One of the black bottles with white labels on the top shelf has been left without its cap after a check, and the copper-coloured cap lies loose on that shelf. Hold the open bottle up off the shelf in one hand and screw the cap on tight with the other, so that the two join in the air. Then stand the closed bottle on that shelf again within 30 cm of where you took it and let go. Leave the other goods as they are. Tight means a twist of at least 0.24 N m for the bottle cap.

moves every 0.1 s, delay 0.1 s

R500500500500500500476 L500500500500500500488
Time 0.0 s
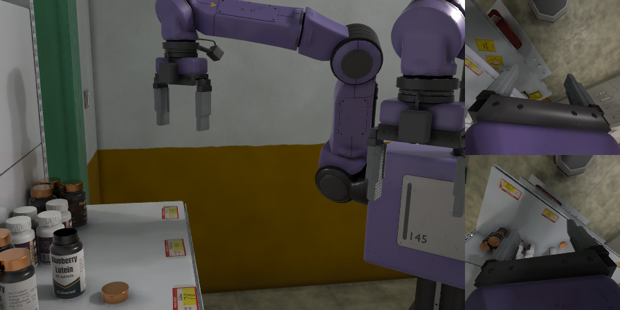C513 R475538472500600500581500441094e557502468 L558550390500600500581500441094e641508391

R498502496500495500500 L494503502504496502500
R494504491501486500500 L483507504511490504500
R489508483503474500500 L469513507520483507500
R483512476504464500500 L457518508527477509500
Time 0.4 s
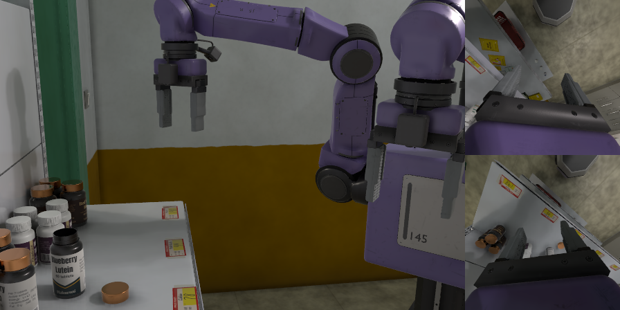C513 R473539470500600501588501452070e555502468 L554551391496599510586509449082e639509389

R480515470505457500500 L449520509532472511500
R478515468505454501500 L444521510535470512500e485527473
R479515468504453501500 L442520510537468513500e489529471
R479515468504452501500 L442519510537468514500
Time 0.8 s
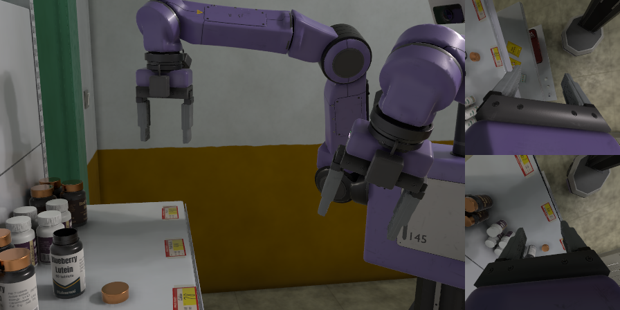C513 R466545459498600507600502502070e550502470 L536558394475588542594532487082e633518381

R479515468504452501500e480505500 L441518508537467514500
R478515467504452502500e480506499 L441517506537468514500
R477516467504453502500e478504505 L440517504537468514500
R477516467503453503500e476503511 L441517503537467513500
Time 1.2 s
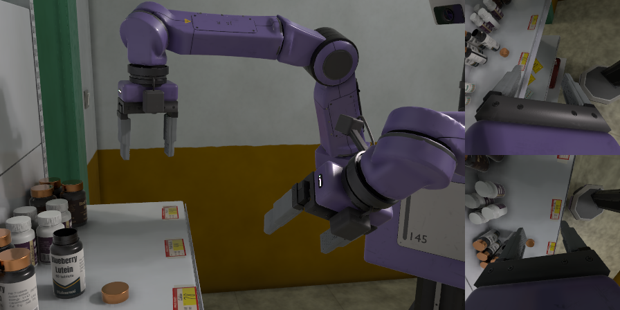C513 R459550449492599509584501555070e542504470 L517564397445559559584541537082e630528373

R477515467502452503500e473502517 L441517502537467513500
R478514467502452504500e474505514 L442516502537467513500
R478514466501452505500e472506515 L444516500536468513500
R478515465501452505500e472509513 L446517499535469513500
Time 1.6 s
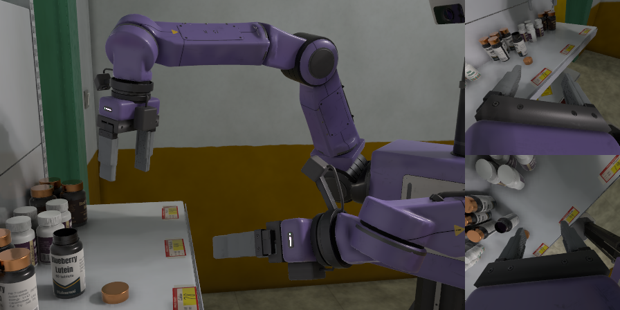C513 R451555437485599506542501591070e533506475 L497570398418525551557526578082e625544366

R477515464500452505500e472511509 L453516497531472511500
R477515464500452505500 L462514496526476509500
R478515465500453505500 L475509495518483506500
R480515467500454505500 L487505497510490504500
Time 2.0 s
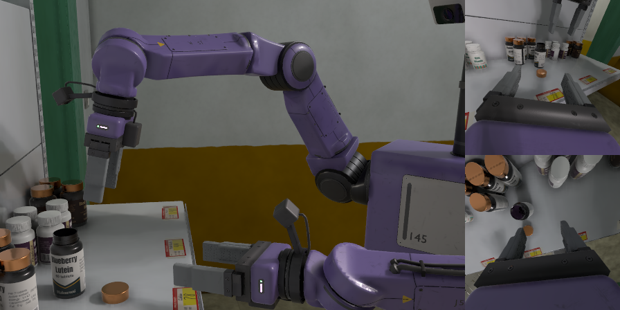C513 R444560425479598496487501599070e524510476 L483575397405503531531503595082e618569366

R483513471499460505500
R486510476499467504500
R491507484499478503500
R495503491500488501500
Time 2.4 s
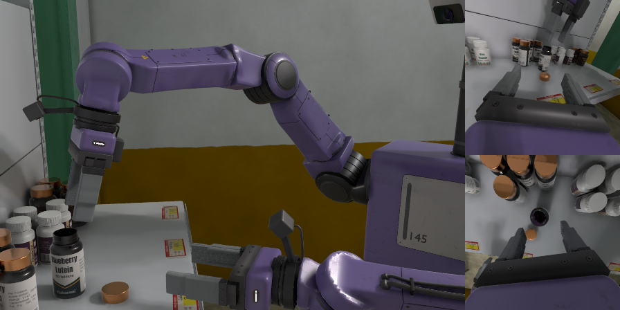C513 R439564417478597487448500586070e517516476 L482575397404500527527500596082e617574367

R498501497 L501500500
hold
hold
hold
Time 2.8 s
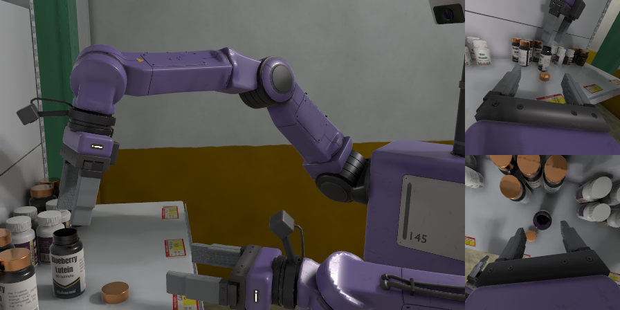C513 R438564416479597486445500583070e516517475 L482575397404500527527500596082e617575366

R498513498
R495525496
R492537494
R491539494
R492535495
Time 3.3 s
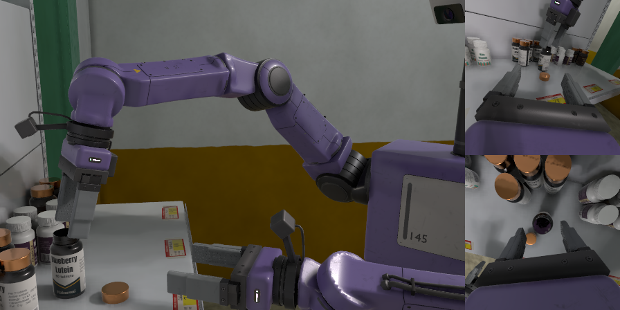C513 R436572414479597486445500584070e513519474 L482575397404500527527500596082e617575366

R494526496
R497515498
hold
hold
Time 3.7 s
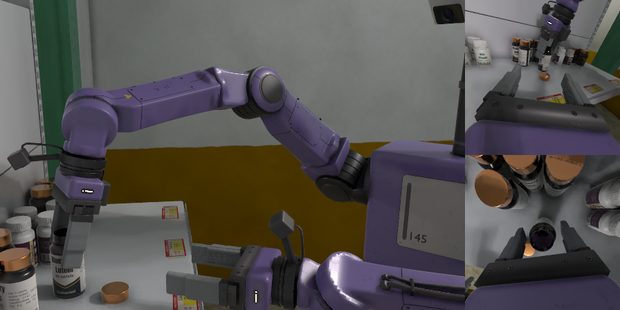C513 R434581413479597486445500584070e511522474 L482575397404500527527500596082e617575366

R500500500500500500470
hold
R500500500
hold
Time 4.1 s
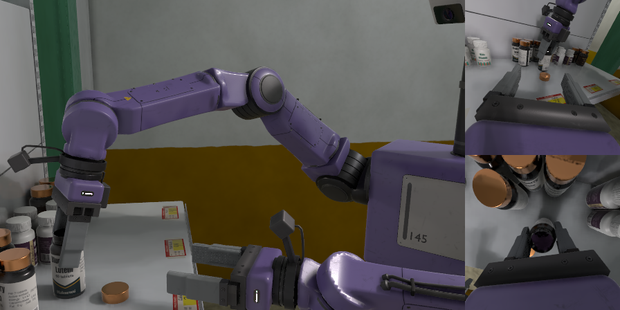C513 R434581413479597486445500584047e511522474 L482575397404500527527500596082e617575366

R501498500
R503490499500500500493
R507480498
R516471494500497501500
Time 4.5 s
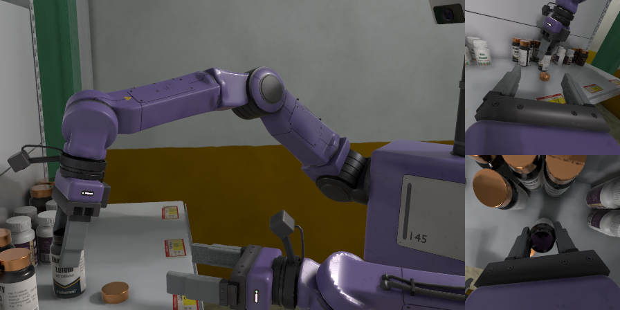C513 R435580413479597486445500584047e512521474 L482575397404500527527500596082e617575366

R526467490500493501500
R534475486500487500500 L501499500
R538486485500482500500
R538495485500479499500
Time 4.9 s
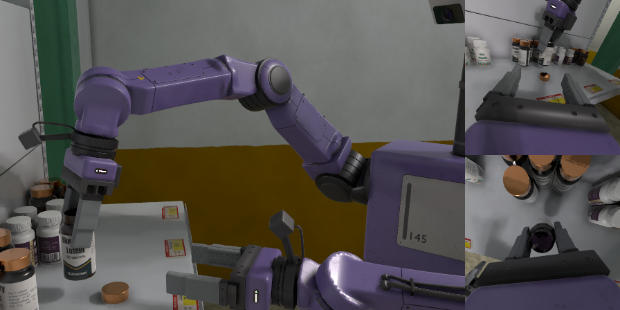C513 R443570410479597484438500578047e516516476 L482575397404500527527500596082e617575366

R537499485500478500500
R537500485500478499500
R538500485500478500500
R539499485500477500500e507493508
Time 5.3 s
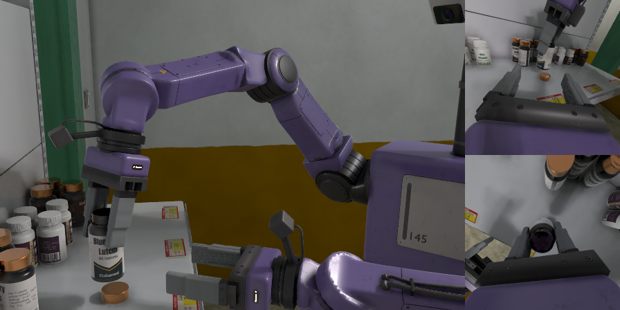C513 R455570405484597480420500560047e519512480 L482575397404500527527500596082e617574366

R539499485500477500500e507493507
R540499486500478499500e507494505
R540500486500481499500
R540500487500486499500
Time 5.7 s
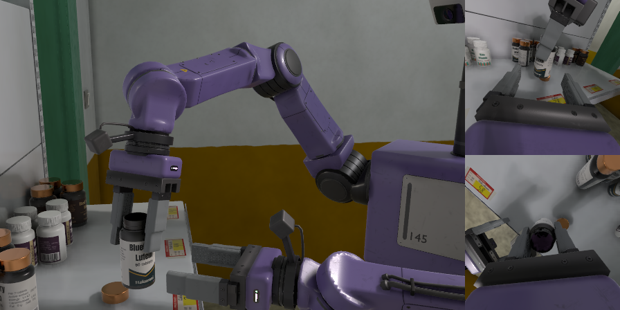C513 R468570400490597476407500537047e521510482 L482575397404500527527500596082e617575366

R540500487500491500500e503496507
R537499489
R532499491
R521500495
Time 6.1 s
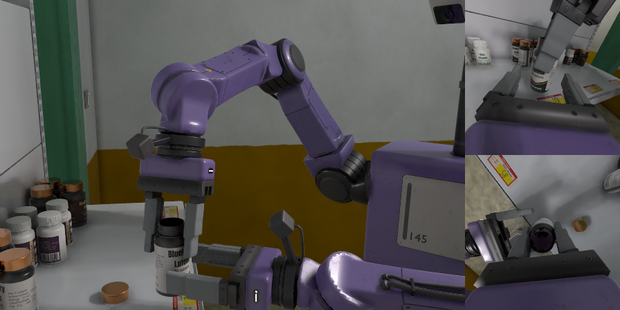C513 R481570395492597475404499528047e523508484 L482575397404500527527500596082e617574366

R511500497
hold
hold
hold
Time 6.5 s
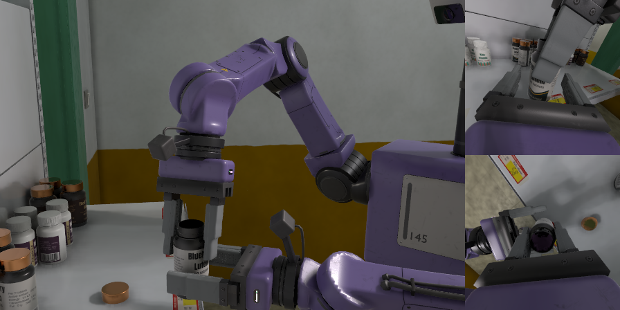C513 R485570394493597475404500528047e524508484 L482575397404500527527500596082e617575366

hold
L501499500500500500460
L500500500500500500460
L500500500500500500460
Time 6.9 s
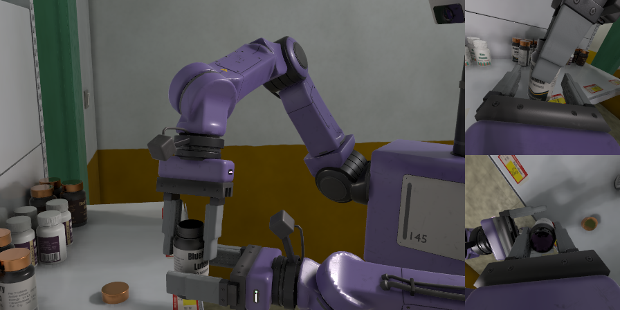C513 R485570394493597475404500528047e524508484 L482575397404500527527500596065e617574366

L500500500500500500490
R500499500500499500517
hold
R501500500
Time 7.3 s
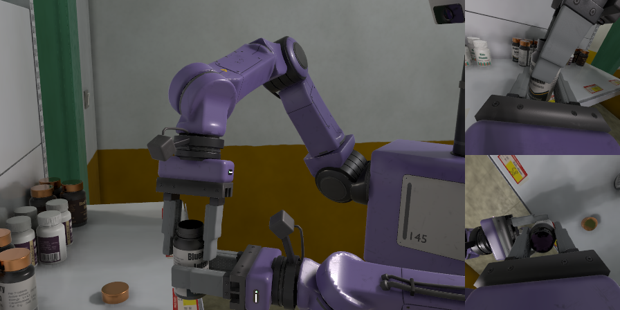C513 R485570394493597475404500527064e524508484 L482575397404500527527500596047e617574366

hold
hold
R501491502
R502478506
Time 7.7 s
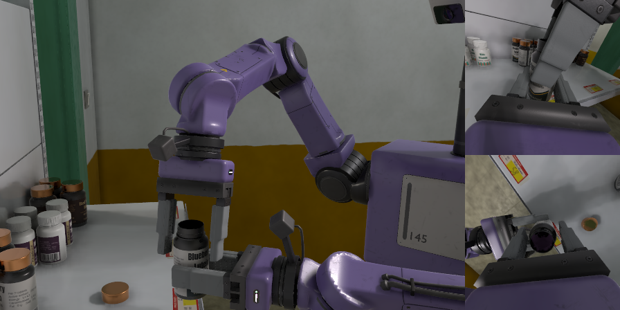C513 R485570394493597475404500527064e524508484 L482575397404500527527500596047e617574366

R501463511500499500500
R498451516501497500500
R488457517503492500500
R476474517505485500500e494505494
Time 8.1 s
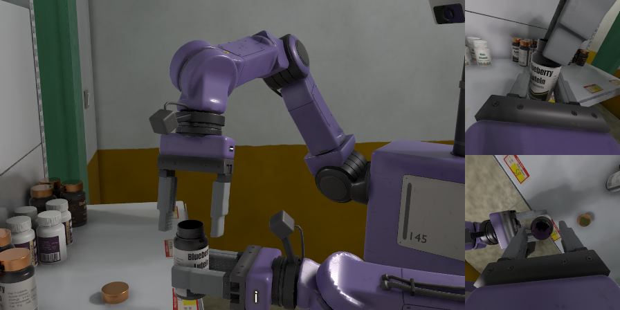C513 R485558398493597476403499525064e525506487 L482575397404500527527500596047e617574366

R465494515507480501500
R459504514508478501500
R459512513508477501500
R462519514508477501500
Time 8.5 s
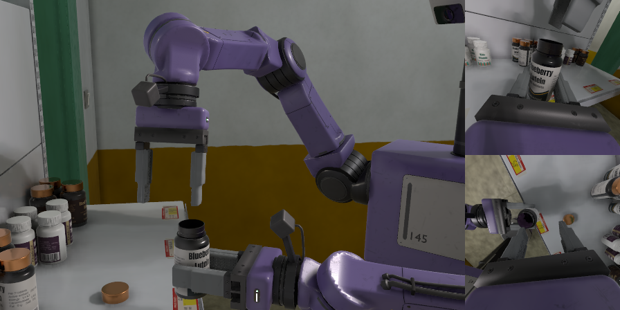C513 R474554403497598482400498503064e520511482 L482575397404500527527500596047e617574366

R467531513508476501500
R471543512508476501500
R474553510508477501500
R475557509508477502500
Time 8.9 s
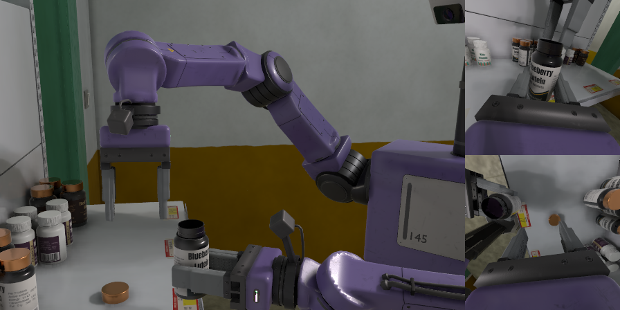C513 R463565407500600491403498475064e513518478 L482575397404500527527500596047e617574366

R478552508507480502500e486519489
R483542507506483501500e490516490
R489528505504489501500
hold
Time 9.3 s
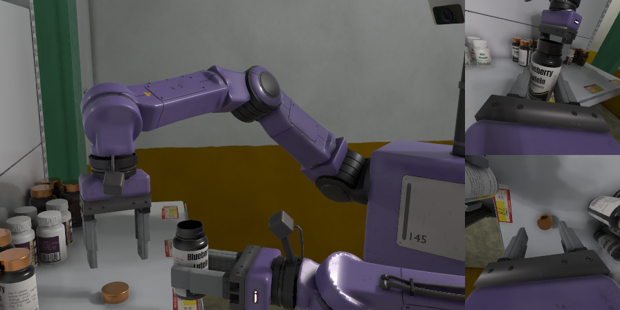C513 R456582410500600499411500454064e509524475 L482575397404500527527500596047e617574366

R498505501
hold
hold
R500501500
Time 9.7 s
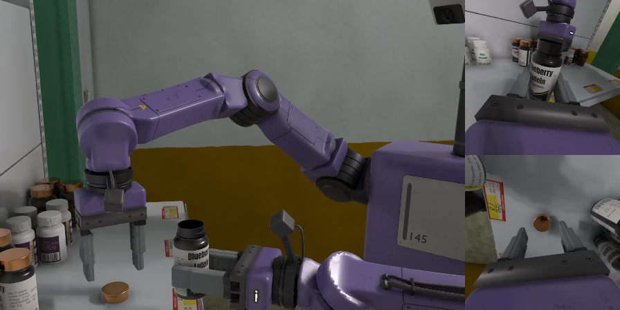C513 R455584410500600500413500451064e509524475 L482575397404500527527500596047e617574366

R500509500
R500518500
R500523500
R499521500
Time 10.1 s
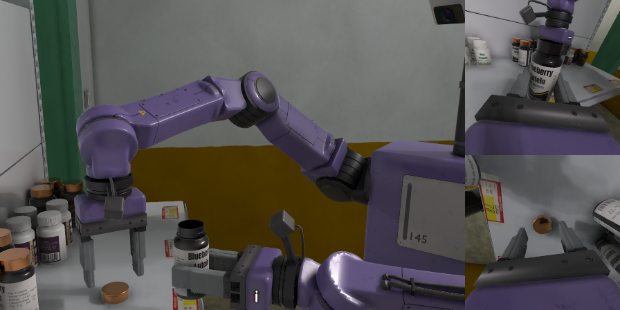C513 R455589410500600500413500451064e507526475 L482575397404500527527500596047e617574366

R500517500
R500514501
R501509501
hold
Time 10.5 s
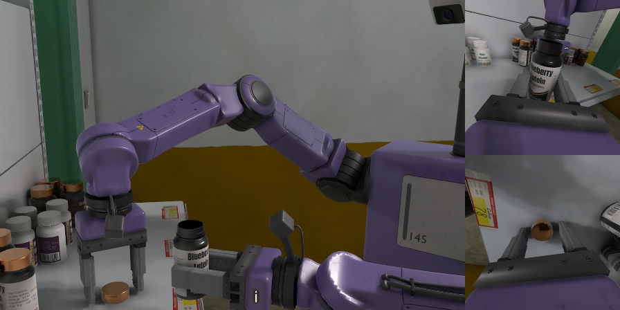C513 R454594410500600500413500451064e506527475 L482575397404500527527500596047e617574366

R500501500
R500500500500500500466
hold
hold
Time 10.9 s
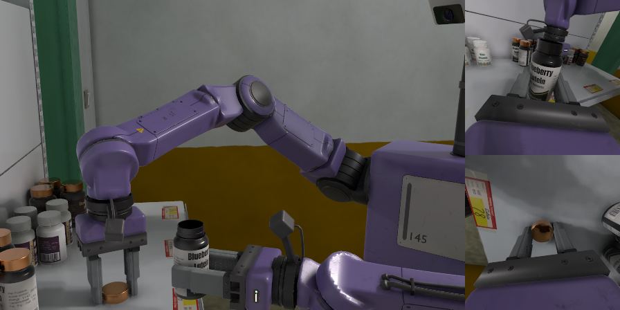C513 R454595410500600500413500451040e506527476 L482575397404500527527500596047e617574366

hold
R501497500
R501487499500499500500
R503474498500497500500
R508459496500491500500
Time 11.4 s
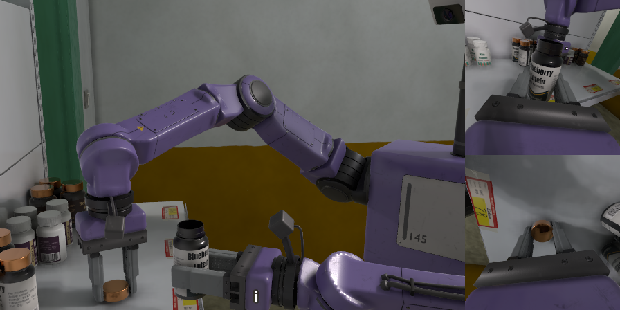C513 R455591410500600500413500450040e507526475 L482575397404500527527500596047e617574366

R514448494500485500500
R519440492500481500500e518483493
R522437490500478500500e520483490
R525438489500477500500e521485487
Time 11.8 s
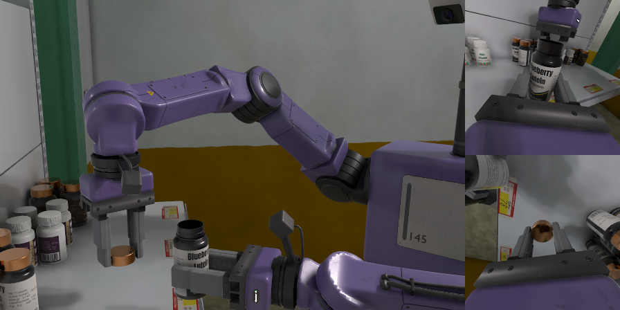C513 R460573408500600500424500435040e512521474 L482575397404500527527500596047e617574366

R528441487500477500500e520488486
R534451485501477500500e520489487
R541463481501477500500e520489489
R547478478500477500500e519488494
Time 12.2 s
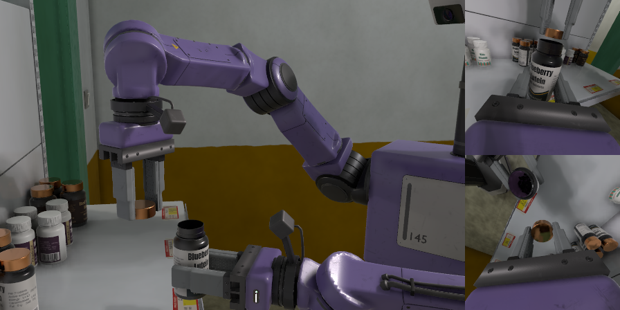C513 R470556403499600500445500417040e519517470 L482575397404500527527500596047e617574366

R549491478500480499500e517489497
R541500481500484499500e512491500
R529505487500489499500
R516506493
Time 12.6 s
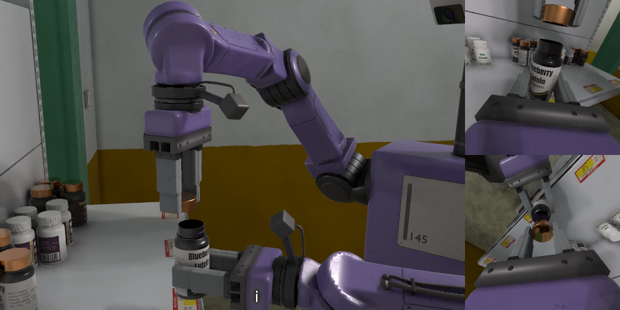C513 R484554396500600500463500407040e523513469 L482575397404500527527500596047e617574366

hold
hold
hold
R500499500
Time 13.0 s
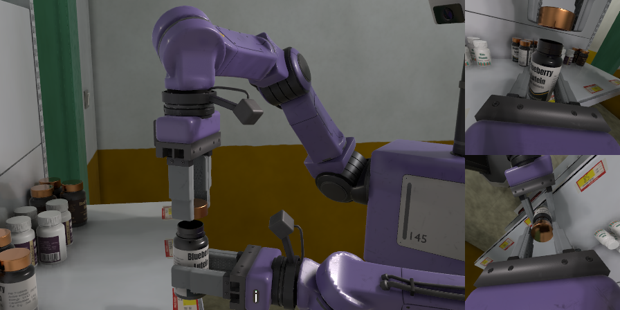C513 R486555396500600500465500406040e523513469 L482575397404500527527500596047e617574366

hold
hold
R499504501
R498509501
R498511501
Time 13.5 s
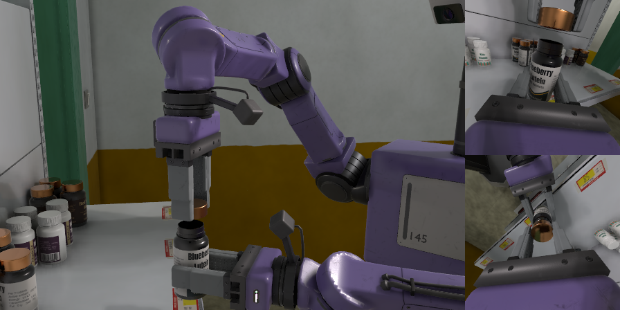C513 R486556396500600500465500407040e523513470 L482575397404500527527500596047e617574366

R498512501
R499510501
R500509500
R501508500
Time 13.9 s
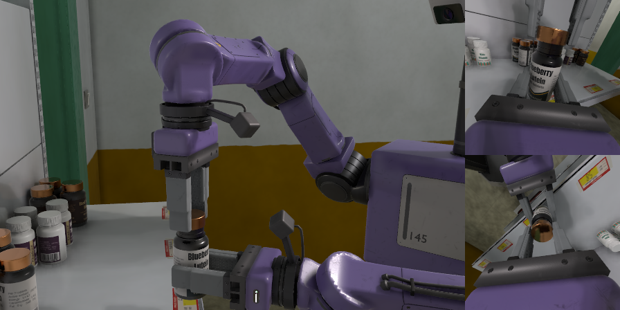C513 R485559396500600500465500407040e522514471 L482575397404500527527500596047e617575366

R501508500500501501500
R501508500500508501500
R501507500501518500500
R500503500501536500500 L500499501500500499490
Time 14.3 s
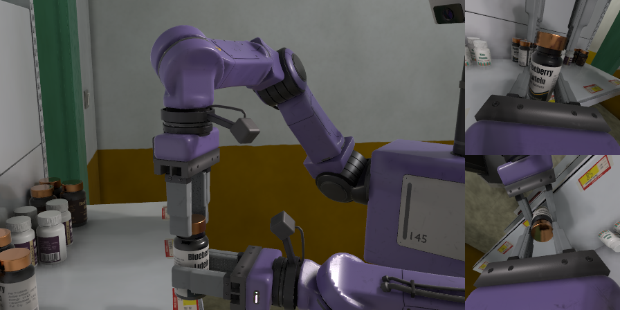C513 R485561396500600500457500410040e522514471 L482575397404500527527500596047e617574366

R501501500500553500500e509497495
R501501500500564500500
R501501500500569500500
R501501499500570500500e511495495
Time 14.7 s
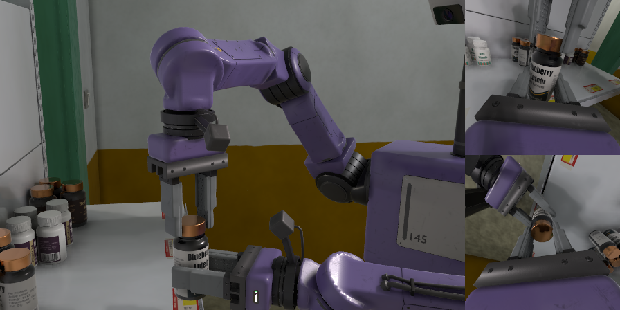C513 R485561396500600501411501454040e524513470 L482575397404500527527500596047e617574366

R500501499499570501500
R500501499500570501500
R500501499500570501500e513496494
R500501499500571501500
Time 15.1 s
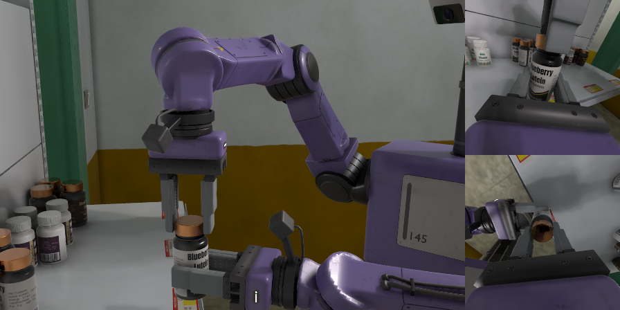C513 R485561396501600501405501532040e528511468 L482575397404500527527500596047e617574366

R500501499499568501500
R500501499499556501500e513497494
R500501500500541501500
R499501500500530501500
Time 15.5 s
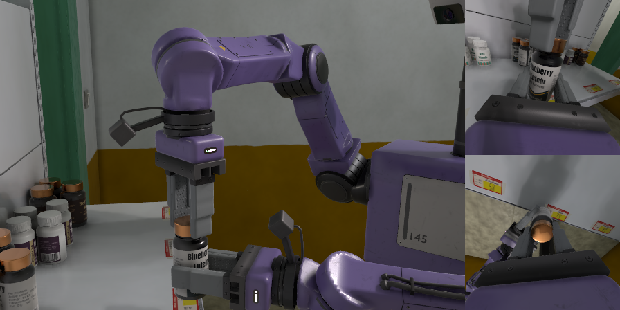C513 R486561396501600500446500584040e532510466 L482575397404500527527500596047e617574366

R499501499500525501500
R499501499500524501500
R499501499500526501500e499499501
R500501500500538501500
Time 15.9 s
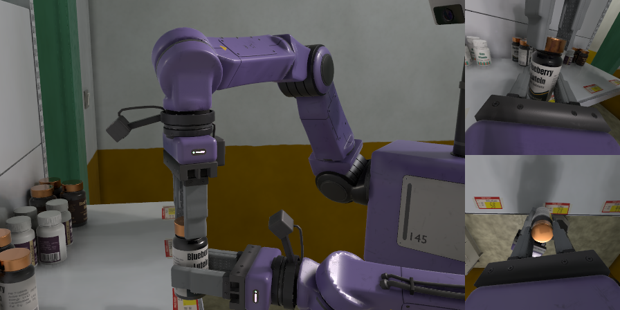C513 R486561396501600500472500596040e533510465 L482575397404500527527500596047e617574366

R500501500500553501500e500499501
R499501500500564501500e500500501
R499501500500569501500
R499501499500570501500e500500500
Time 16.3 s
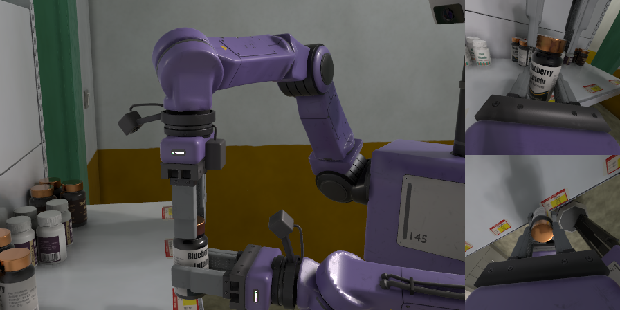C513 R486561396501600500536499593040e533510465 L482575397404500527527500596047e617574367

R499501499500568501500
R499500500500555501500e500500501
R499500500500541501500
R500500500500530501500e499500502
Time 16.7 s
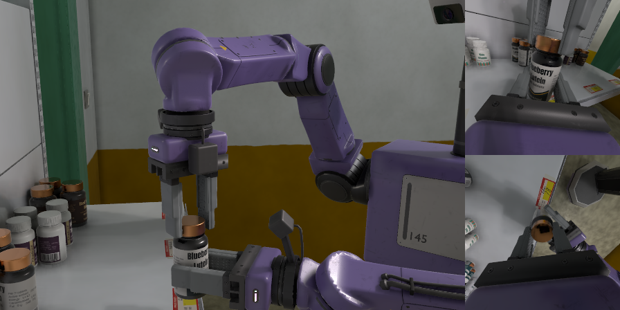C513 R486561396501600500586499551040e533510464 L482575397404500527527500596047e617574367

R499500500500525501500
R500501500500524501500
R499501500500526501500e499499503
R500500500500538501500
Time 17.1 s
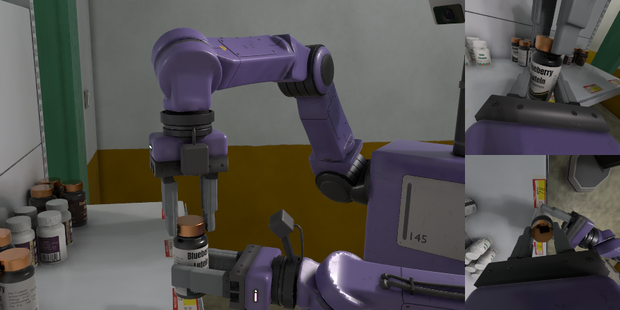C513 R486561396501600500597499524040e533510464 L482575397404500527527500596047e617574367

R500500500500552501500e499499502
R500500500500563501500
R500501500500568501500
R500500500500570501500
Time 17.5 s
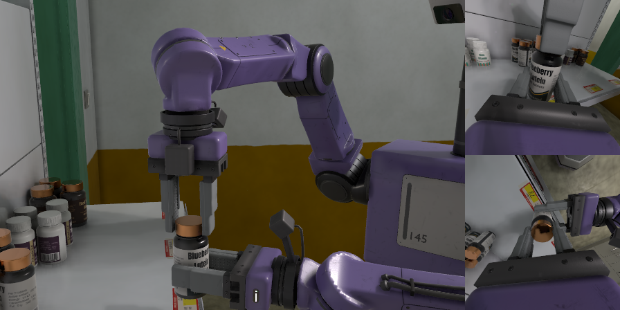C513 R485561396501600500592499460040e534510464 L482575397404499527527501596047e617575366

R500500500500566501500
R500500500500547501500
R500500501500526501500
hold
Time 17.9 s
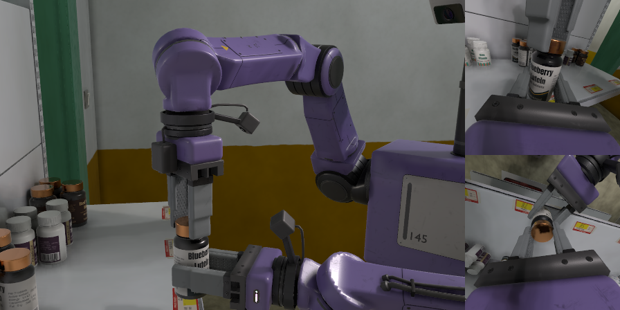C513 R485561396501600500553499415040e537510462 L482575397404499527527500596047e617575366

hold
R500500500
hold
R501500500501500501514
hold
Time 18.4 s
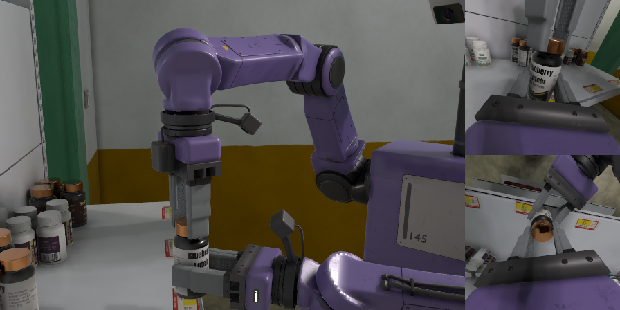C513 R485561396500600499551499414043e537510462 L482575397404499527527500596047e617575366

hold
hold
R500500500500488500500
R500500500500468500500
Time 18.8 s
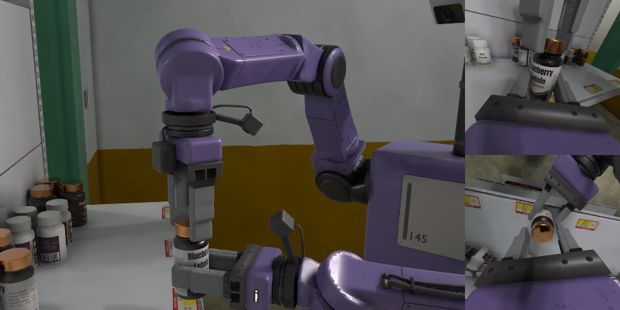C513 R485561396500600500551500414054e537510462 L482575397404500527527500596047e617574366

R500500500500449500500 L500500500
R500500500500439500500e488501509
R500499500500435500500
R500499500500434500500
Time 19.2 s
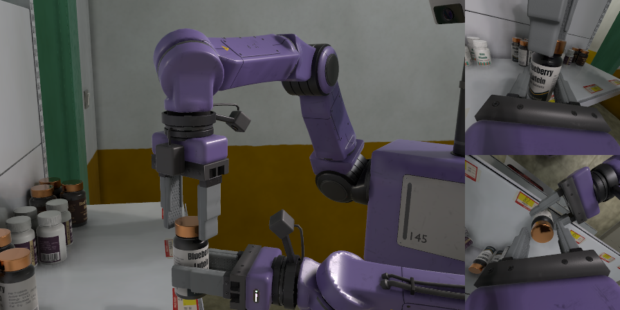C513 R485562396500600500589500454054e533510465 L482575397404500527527500596047e617574366

R500499500500434500500
R500500500500434500500
R500500500500434500500
R500500500500434500500e490503506
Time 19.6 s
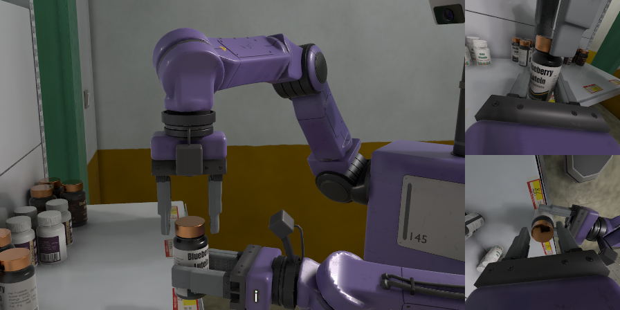C513 R485561396500600500596500529054e528511468 L482575397404500527527500596047e617574366

R500500500500434500500
R501500500500434500500
R501500500500434500500
R500499501500434500500
